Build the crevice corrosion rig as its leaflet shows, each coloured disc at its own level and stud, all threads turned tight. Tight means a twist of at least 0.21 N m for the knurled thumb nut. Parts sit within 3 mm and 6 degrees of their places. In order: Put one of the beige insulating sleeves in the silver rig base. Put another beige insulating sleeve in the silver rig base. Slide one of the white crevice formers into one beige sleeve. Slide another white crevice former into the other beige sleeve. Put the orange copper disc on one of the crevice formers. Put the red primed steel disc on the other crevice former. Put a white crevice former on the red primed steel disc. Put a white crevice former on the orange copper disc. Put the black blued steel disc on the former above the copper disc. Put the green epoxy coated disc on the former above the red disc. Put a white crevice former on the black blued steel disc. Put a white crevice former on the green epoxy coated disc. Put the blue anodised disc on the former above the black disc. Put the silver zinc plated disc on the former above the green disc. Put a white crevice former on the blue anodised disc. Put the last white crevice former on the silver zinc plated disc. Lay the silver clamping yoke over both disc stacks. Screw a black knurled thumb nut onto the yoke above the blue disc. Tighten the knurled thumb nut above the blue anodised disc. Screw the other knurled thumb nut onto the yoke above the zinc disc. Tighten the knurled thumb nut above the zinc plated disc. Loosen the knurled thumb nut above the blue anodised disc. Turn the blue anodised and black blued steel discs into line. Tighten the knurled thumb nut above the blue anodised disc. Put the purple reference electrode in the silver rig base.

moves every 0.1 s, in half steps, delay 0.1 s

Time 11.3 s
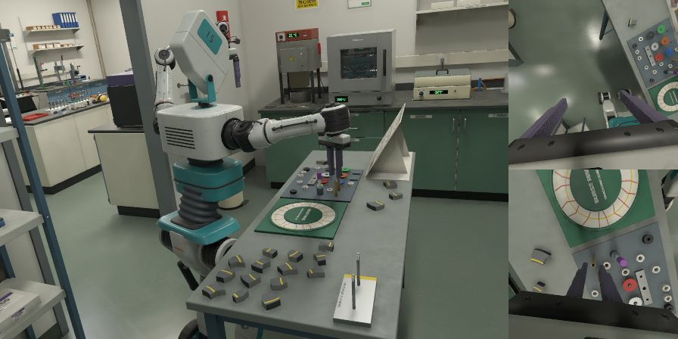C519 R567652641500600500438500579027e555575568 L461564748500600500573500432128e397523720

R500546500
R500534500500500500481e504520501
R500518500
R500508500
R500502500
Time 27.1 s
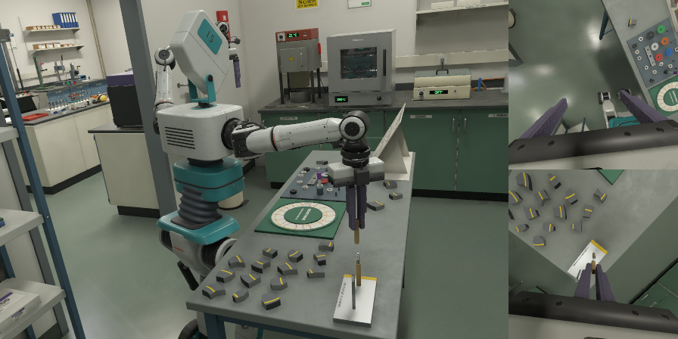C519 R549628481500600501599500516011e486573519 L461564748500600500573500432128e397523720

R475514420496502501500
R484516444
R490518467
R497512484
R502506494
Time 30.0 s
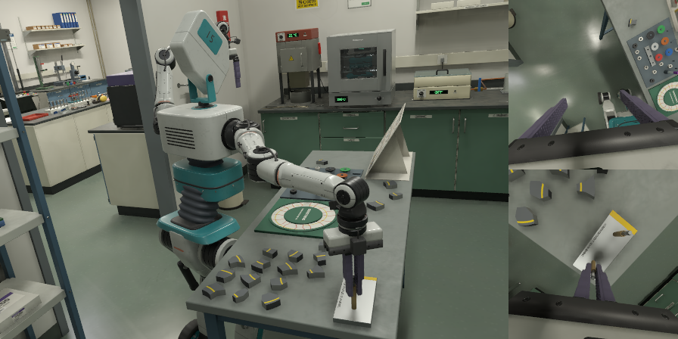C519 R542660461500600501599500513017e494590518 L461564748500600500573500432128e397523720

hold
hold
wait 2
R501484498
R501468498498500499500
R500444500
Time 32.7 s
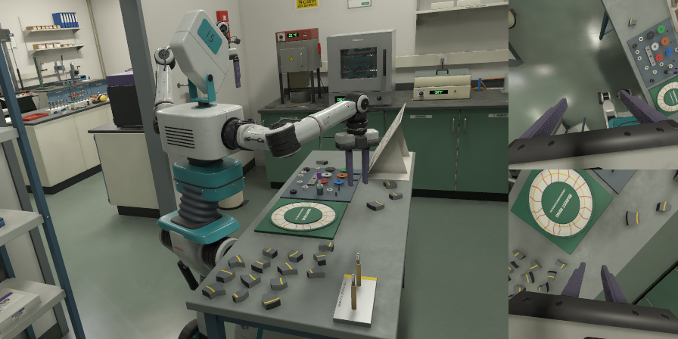C519 R571630571500600499599500513038e515576525 L461564748500600500573500432128e397523720

R498506630e585520542
R495508631e591524555
R491510630e592532566
R488510628
R484512627
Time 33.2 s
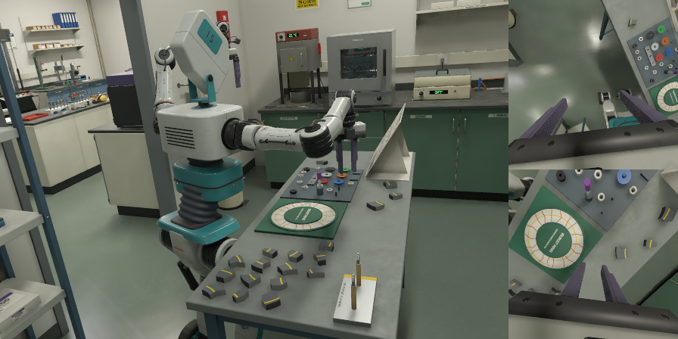C519 R570632604500600499599500513038e535582537 L461564748500600500573500432128e397523720

R479516628
R477518627
R474520626
R470524625e542528609
R467532622e531514605
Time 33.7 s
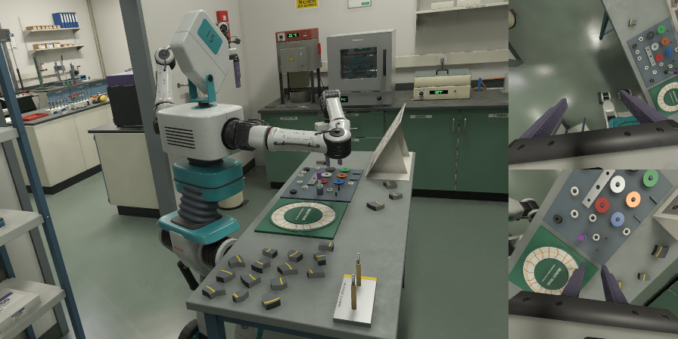C519 R564637639500600499599501513038e556594566 L461564748500600500573500432128e397523720

R464538617503500499500e522500602
R466550605e513502584
R471560587
R483570553
R493576521
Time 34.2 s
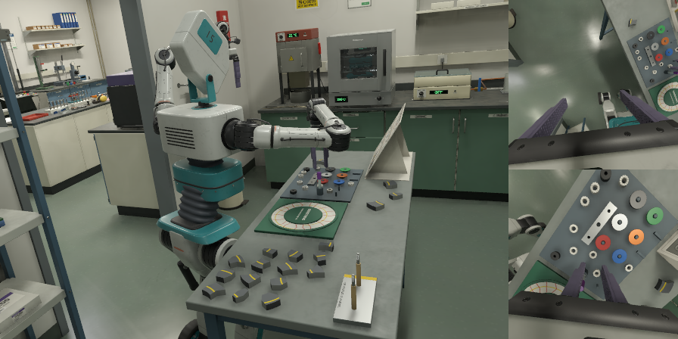C519 R555650667500600499599500513038e561597593 L461564749500600500573500432128e397523720

R499564504
R500542500
R501524498
R503510499
hold
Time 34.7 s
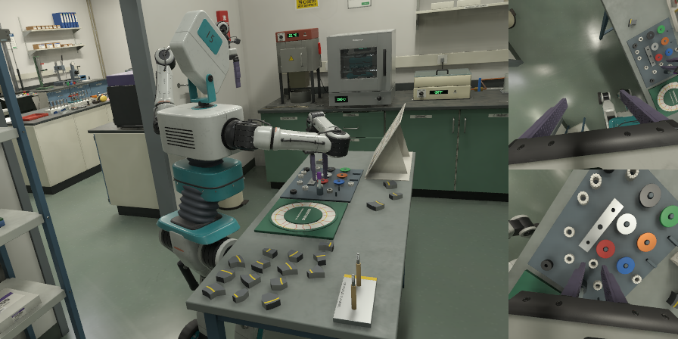C519 R555663668500600500599500513038e560602594 L461564748500600500573500432128e397523720

R500500500
hold
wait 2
R499508502
R499518502
R499524502
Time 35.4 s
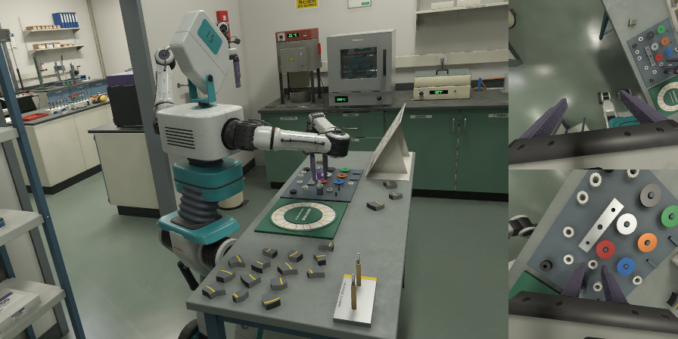C519 R555664668500600500599500513038e560603594 L461564748500600500573500432128e397523720

R499526502
R499530502
R500530500500500500483
R500518500
R500506500
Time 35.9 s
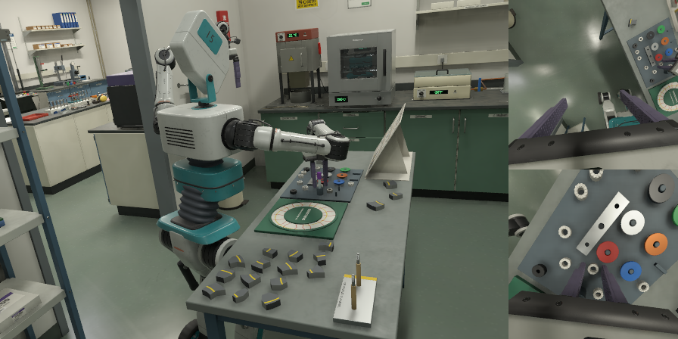C519 R555672669500600500599500513038e560606594 L461564748500600500573500432128e397523720

R500502500
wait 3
R500500500500500500495
hold
hold
R500486500
R500466500
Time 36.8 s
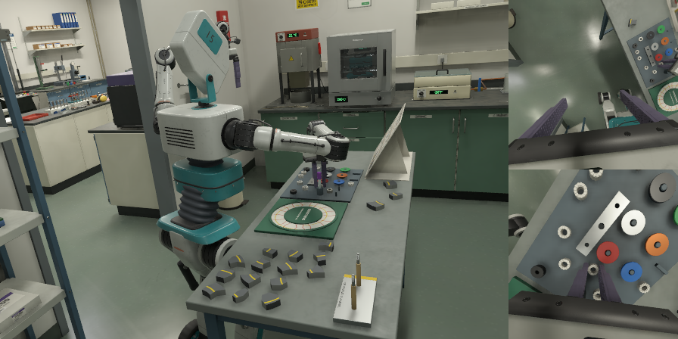C519 R555671669500600500599500513025e560606594 L461564748500600500573500432128e397523720

R500438500
R501416496
R505408485
R511414468
R524428434
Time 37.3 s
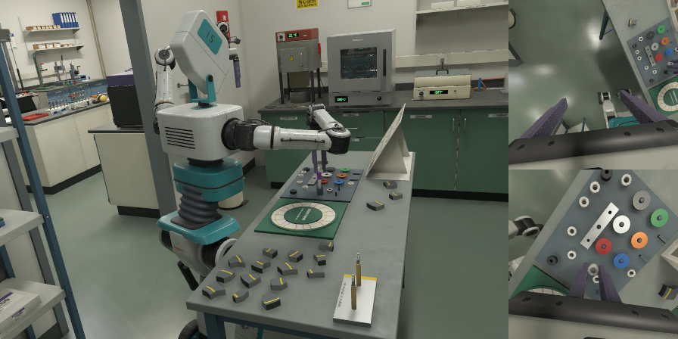C519 R556650665500600500599499513025e561598592 L461564748500600500573500432128e397523720

R535440404
R537454386
R536466377
R533476374
R529480373
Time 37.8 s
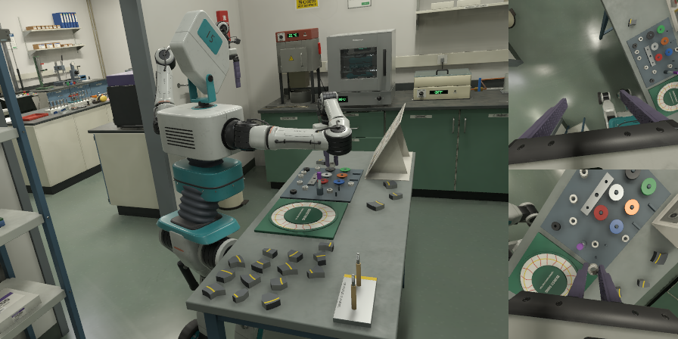C519 R564638638500600501599500513025e557592569 L461564748500600500573500432128e397523720

R526484374
R523486373
R519488371
R515490370e419478421
R511494369e414486430
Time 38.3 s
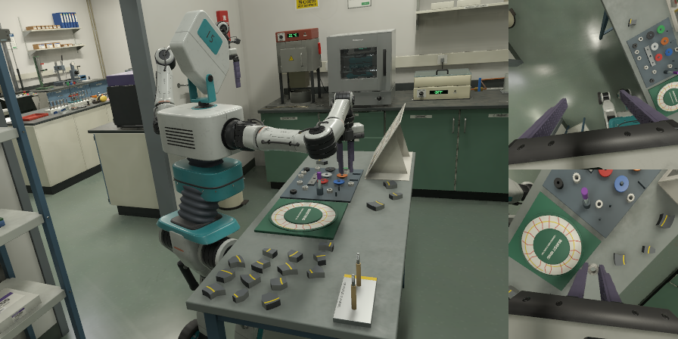C519 R571634599500600501599500513025e533583535 L461564748500600500573500432128e397523720

R507496370
R501496368
R499496369
R494500370497500501500
R490502369e423476477
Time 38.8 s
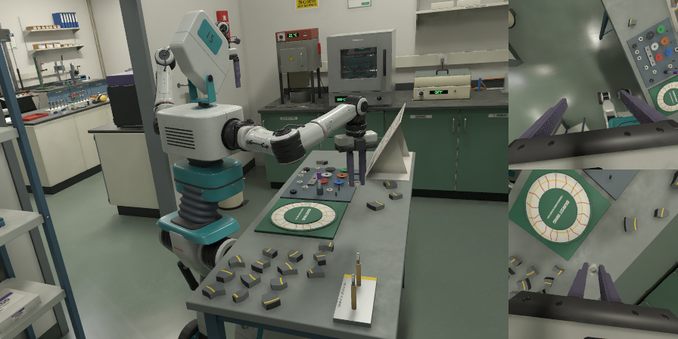C519 R571633562500600501599500513025e509579522 L461564748500600500573500432128e397523720

R486502369e426478482
R481502372e437496486
R478506373
R475508372
R470508372
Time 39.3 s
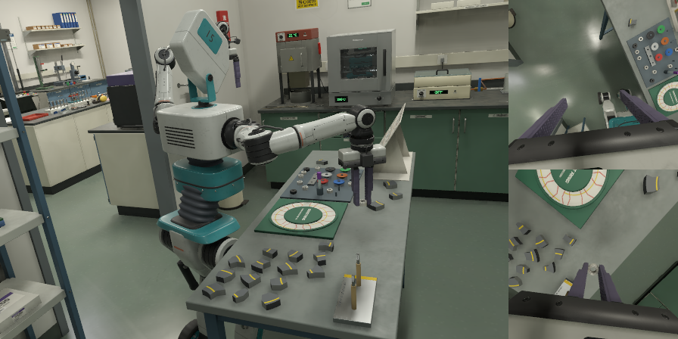C519 R566634530499600501599501513025e494577519 L461564748500600500573500432128e397522720

R468510374e465508497
R463514376e472516497
R463518383
R464520398
R470522419
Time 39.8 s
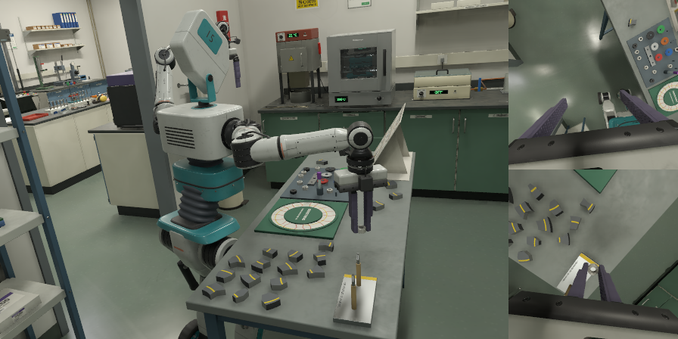C519 R555639494500600501599500513025e485580518 L461564748500600500573500432128e397523720

R479522443
R488520465
R495512484
R499506496
hold
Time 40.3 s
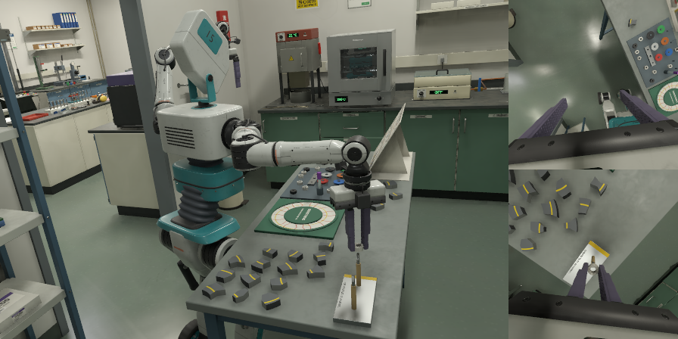C519 R551643485500600500599500513025e484581518 L461564748500600500573500432128e397523720

hold
hold
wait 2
R499510502
R499520502
R500526500501500498500
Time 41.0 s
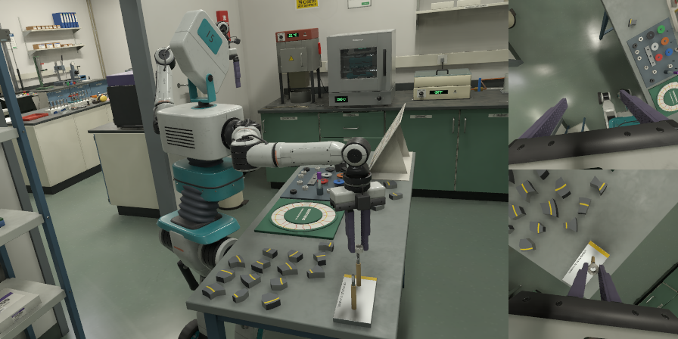C519 R551645485500600500599500513025e484582518 L461564748500600500573500432128e397523720

R500534500
R500548500e496530499
R500562500
R500566500
R500566500
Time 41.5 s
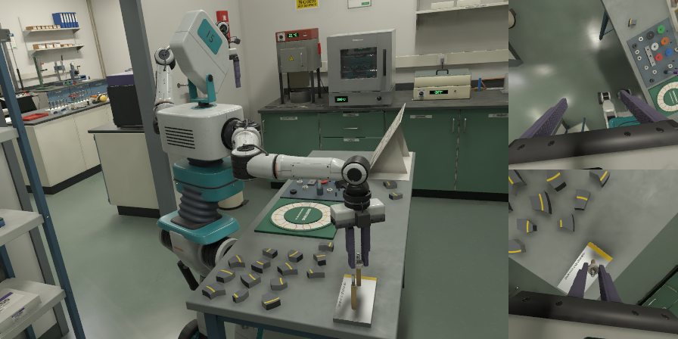C519 R551660485500600500599500513025e484589517 L461564748500600500573500432128e397523720

R502556501
R500544500
R500528500
R500514500
hold
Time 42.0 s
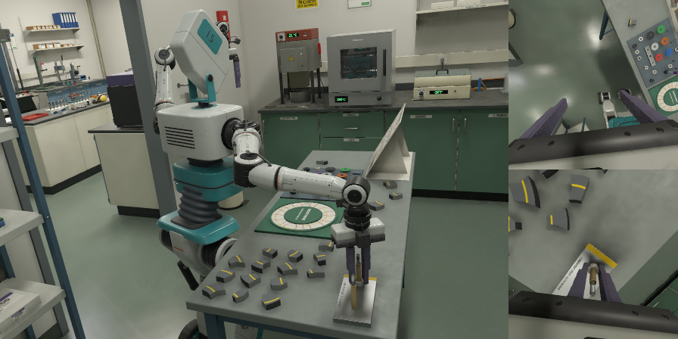C519 R551670485500600500599500513025e484593518 L461564748500600500573500432128e397523720

hold
R500500500
hold
R500500500500500500513
hold
hold
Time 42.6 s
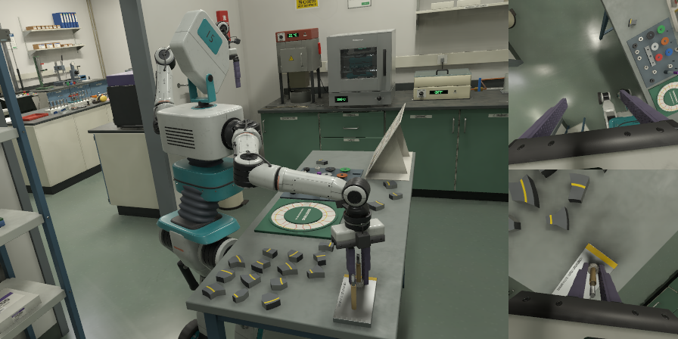C519 R551670485500600500599500513028e484593518 L461564748500600500573500432128e397523720

hold
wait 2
R500486500
R500468500499500502500e500492500
R500442500
R500422500
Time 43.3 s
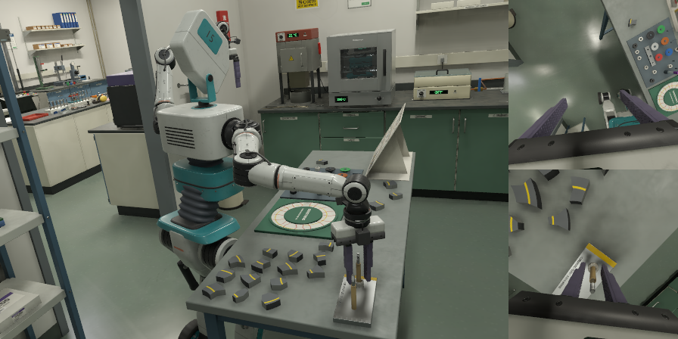C519 R551667485500600500599500513038e484592518 L461564748500600500573500432128e397522720

R501410504500504500500
R506408515500508500500
R519420546500512500500e504470501
R531434578500514500500
R537450600500514500500
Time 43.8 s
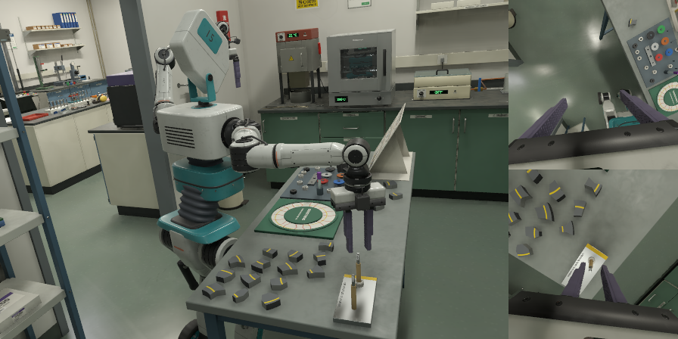C519 R553644490500600500600500508038e484582518 L461564748500600500573500432128e397522720

R539464612502514501500
R537476617502514501500e527490502
R536482621502514501500e533498502
R532486620502514501500
R530490621502514501500
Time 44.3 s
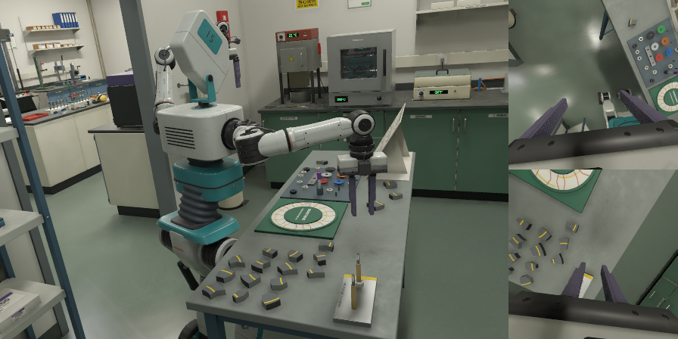C519 R565633523500600499600500493038e492577519 L461564748500600500573500432128e397523720

R525494624503516499500
R522496625503516499500e556504510
R518498624502514501500
R516500625502514501500
R510504625502514501500
